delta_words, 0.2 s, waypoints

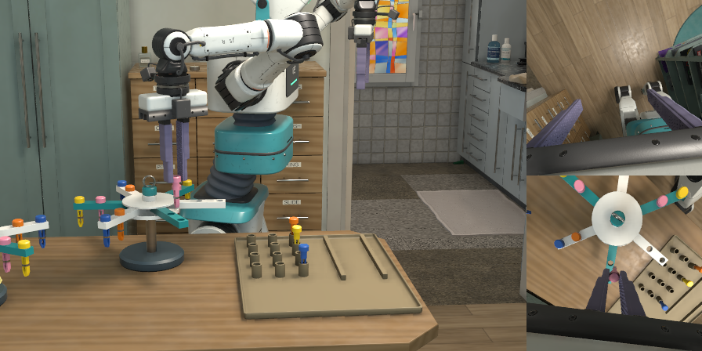R -177 406 1549, 0 100 0, 84 0 54, 19. L 288 328 2317, 0 100 0, -20 0 -98, 128. Base. Camera 620, 0 25 97, 100 0 0

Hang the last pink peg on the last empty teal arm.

R left 11 near 2 tipaway 0 close 19 L right 0 B500500500
